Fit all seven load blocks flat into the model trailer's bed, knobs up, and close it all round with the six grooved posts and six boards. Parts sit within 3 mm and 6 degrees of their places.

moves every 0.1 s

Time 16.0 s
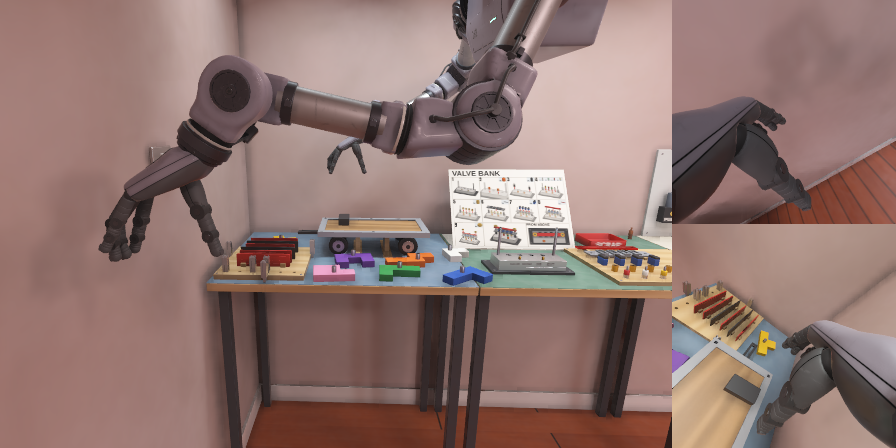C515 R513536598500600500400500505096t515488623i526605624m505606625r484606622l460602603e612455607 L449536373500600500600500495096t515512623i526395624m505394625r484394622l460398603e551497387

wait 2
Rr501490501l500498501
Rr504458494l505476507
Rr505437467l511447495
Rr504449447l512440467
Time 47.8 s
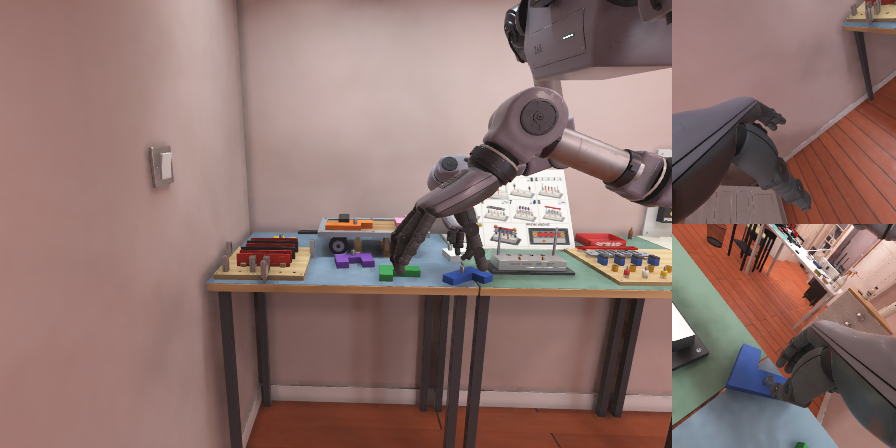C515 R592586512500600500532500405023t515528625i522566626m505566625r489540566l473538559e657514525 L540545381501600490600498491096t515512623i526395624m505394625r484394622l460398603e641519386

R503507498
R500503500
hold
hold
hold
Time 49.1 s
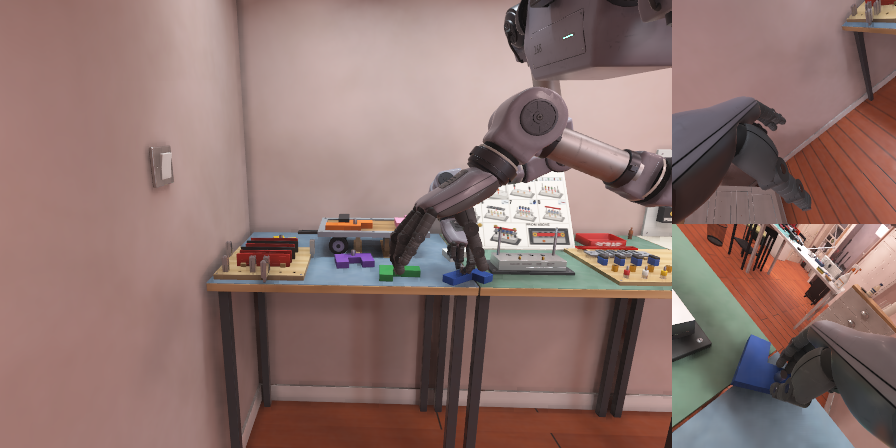C515 R593595512500600500532500405023t515528625i522566626m505566625r489540566l473538559e654516521 L540545381501600491600498491096t515512623i526395624m505394625r484394622l460398603e641519386

R500500500
Rt500502500i500498500m500498500
Rt500505500i499494500m500495500
Rt500505500m500495500
Rt500505500i499494500m500495500
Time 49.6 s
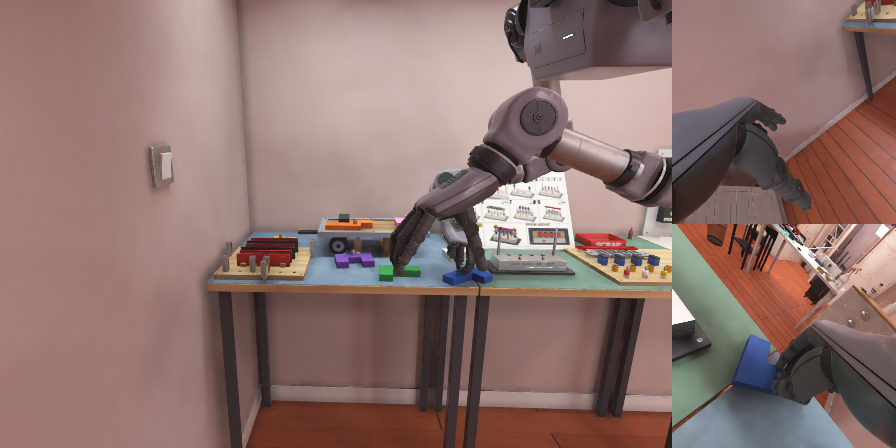C515 R593595512500600500532500405014t515532625i522561626m505561626r489540566l473538559e654516521 L540545381501600491600498491096t515512623i526395624m505394625r484394622l460398603e641519386

Rt500505500i499494500m500494500
Rt500505500i499494500m500494500
Rt500501500i500498500m500494500
Rt500505499i500496499m500498499
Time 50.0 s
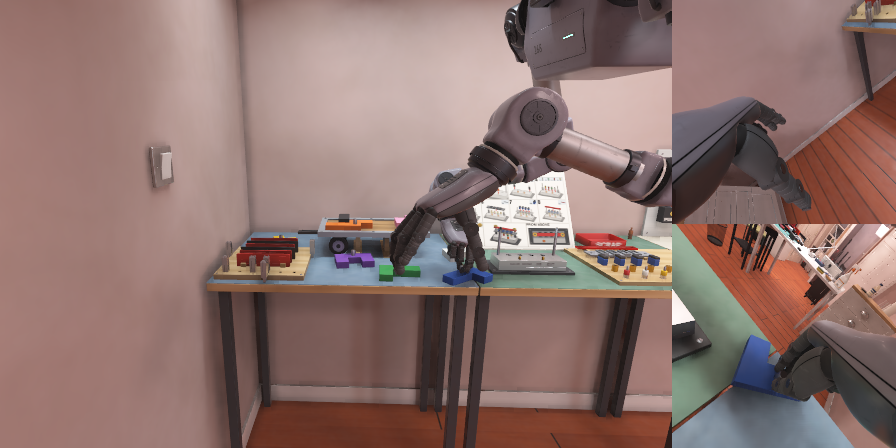C515 R593595512500600500532500405008t515534625i521557626m505556626r489540566l473538559e654516521 L540545381501600490600498491096t515512623i526395624m505394625r484394622l460398603e641519386

Rt501513496i499492497m500495497r500500498l500500499
Rt502518494i499490497m500494496r500500497l500500497
Ri499491496
Rt502517494i499490496m500492496r500500497
Rr500500497l500500498
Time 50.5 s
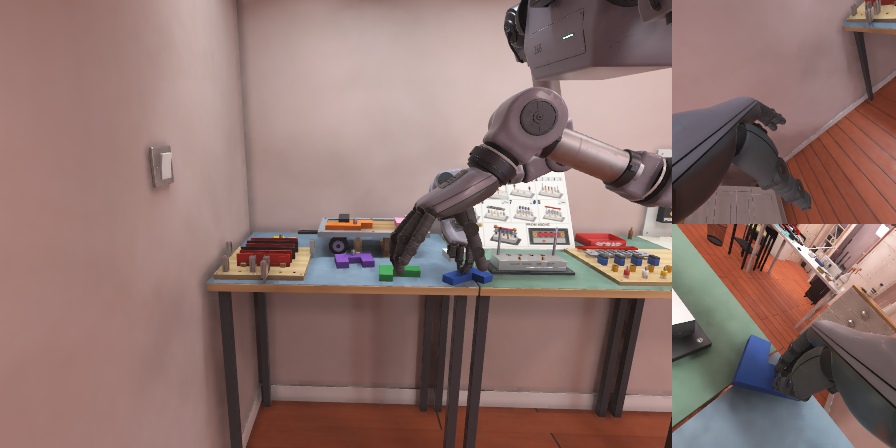C515 R593595512500600500532500405005t515536625i521556626m505556625r489540562l473538556e654516521 L540545381501600491600498491096t515512623i526395624m505394625r484394622l460398603e641519386

Rl500500498
Rr500500497l500500498
R500499500l500501498
R500494500
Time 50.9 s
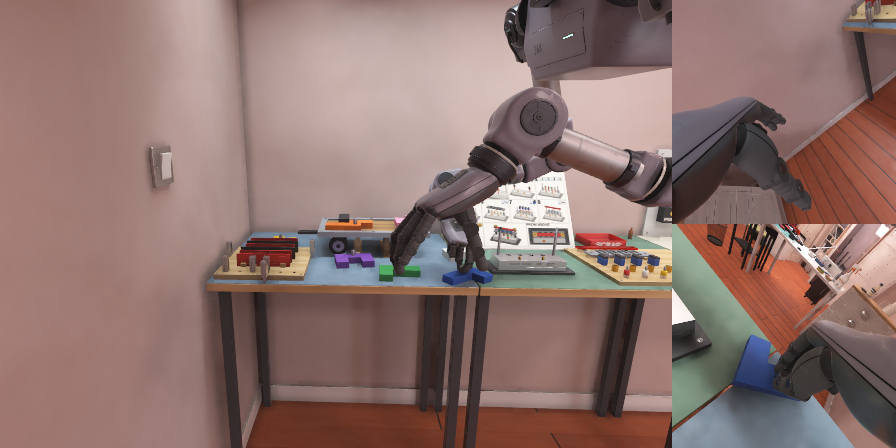C515 R593595512500600500532500405005t515536625i521556626m505556625r489540559l473538554e654516521 L540545381501600491600498491096t515512623i526395624m505394625r484394622l460398603e641519386

R500487500r500501498l500501498
R500479500
R500472500
R500466500t502519493i499489496r500501499l500501499
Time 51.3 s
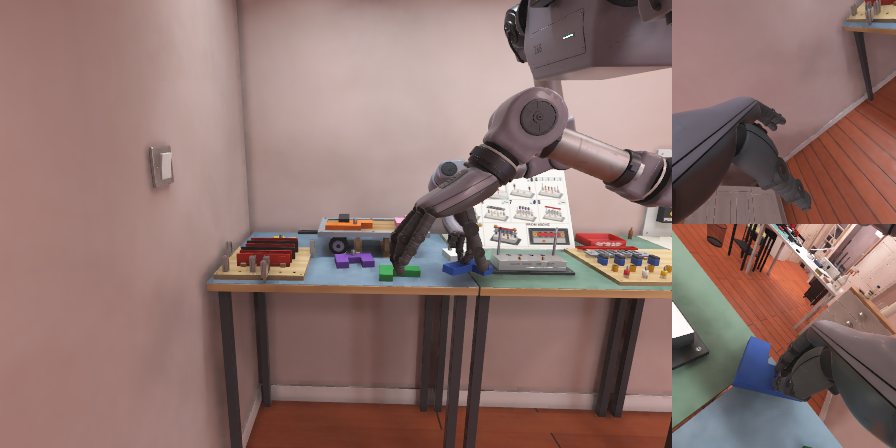C515 R593586512500600500532500405005t515536625i521556626m505556625r488541557l473539552e657514523 L540545381501600491600498491096t515512623i526395624m505394625r484394622l460398603e641519386

R500465500t502521492i499488496m500491496
R500473501t503523491i499487495m500489495r500501499
R500481500r500501499l500501499
R500491500t503522491
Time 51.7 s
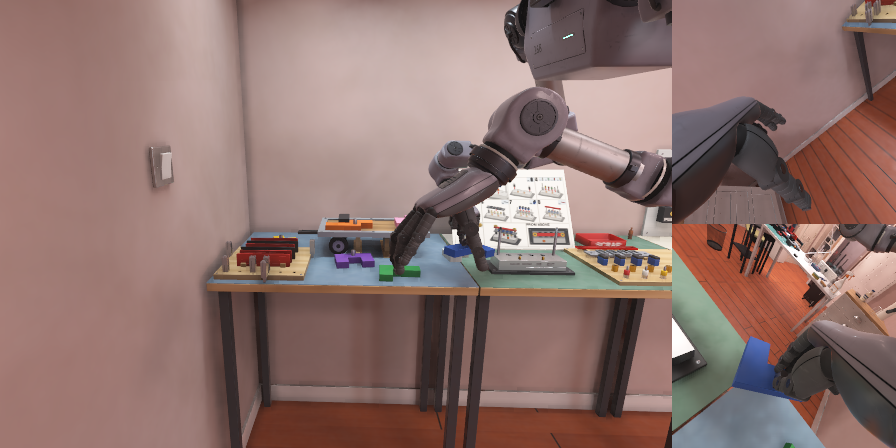C515 R593574512500600500532500405005t515536624i521556626m505556625r488543556l472540551e660512528 L540545381501600491600498491096t515512623i526395624m505394625r484394622l460398603e641519386

hold
hold
R498499501500504500500
R496498503500508500500
